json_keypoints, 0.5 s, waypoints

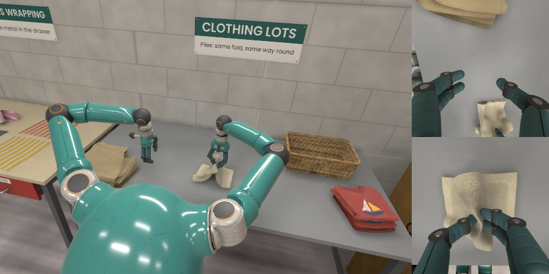R 576 -122 88, -1 7 -100, -3 -100 -7, 4, tips 0 -13 145, 12 7 146, -12 8 146. L 469 174 157, 26 0 -97, 97 0 26, 54, tips 0 36 145, 12 -35 147, -12 -35 147. Base. Camera -377 -259 828, 84 18 -52, 23 -97 4
{"right": {"points": [576.5, -129.6, 207.9, 575.9, -109.8, 88.9, 575.2, -133.4, 87.4], "thumb": [0.0, -13.3, 145.3], "index": [11.5, 7.0, 146.1], "middle": [-11.5, 8.0, 146.3]}, "left": {"points": [438.0, 173.3, 273.1, 504.4, 173.7, 166.5, 432.9, 173.5, 147.7], "thumb": [0.0, 36.2, 145.2], "index": [11.5, -34.8, 146.8], "middle": [-11.5, -34.8, 146.8]}, "base": [0.0, 0.0, 0.000]}

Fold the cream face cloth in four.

{"right": {"points": [576.8, -131.7, 223.7, 575.7, -110.5, 105.1, 575.1, -130.4, 103.3], "thumb": [0.0, 13.1, 130.4], "index": [11.5, -12.4, 135.6], "middle": [-11.5, -12.3, 136.5]}, "left": {"points": [438.1, 173.3, 273.0, 504.2, 173.6, 166.4, 433.0, 173.5, 147.6], "thumb": [0.0, 36.0, 145.2], "index": [11.5, -35.1, 146.6], "middle": [-11.5, -35.1, 146.5]}}
